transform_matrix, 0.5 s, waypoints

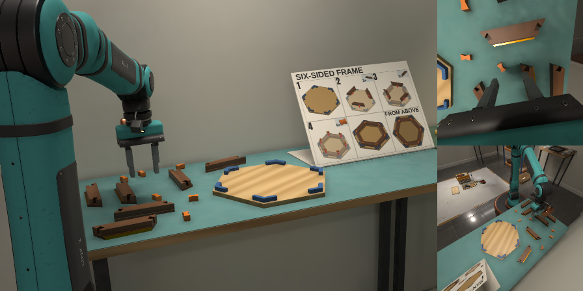R 608 -94 83, 0 -1 -100, -24 97 -1, 50. Camera -580 -197 455, 96 -7 -26, -9 -99 -6
matrix: -0.970 -0.243 -0.002 0.608 -0.243 0.970 -0.008 -0.094 0.004 -0.008 -1.000 0.083; gripper: 0.050

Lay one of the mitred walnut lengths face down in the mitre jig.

matrix: -0.961 -0.276 -0.003 0.657 -0.276 0.961 -0.005 -0.031 0.004 -0.004 -1.000 0.053
